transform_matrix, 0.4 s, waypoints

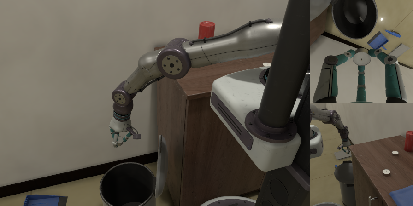R 367 397 616, 13 16 -98, -1 99 16, 32, tips 0 -22 123, 20 12 123, -20 12 123. Camera -349 445 1297, 78 -21 -59, -27 -96 -2
matrix: -0.992 -0.011 0.129 0.367 0.011 0.986 0.165 0.397 -0.129 0.165 -0.978 0.616; gripper: 0.032; thumb: 0.000 -0.022 0.123; index: 0.020 0.012 0.123; middle: -0.020 0.012 0.123

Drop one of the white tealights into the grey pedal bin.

matrix: -0.991 -0.011 0.131 0.367 0.011 0.986 0.164 0.398 -0.131 0.164 -0.978 0.519; gripper: 0.017; thumb: 0.000 -0.010 0.118; index: 0.005 0.003 0.116; middle: -0.005 0.003 0.116
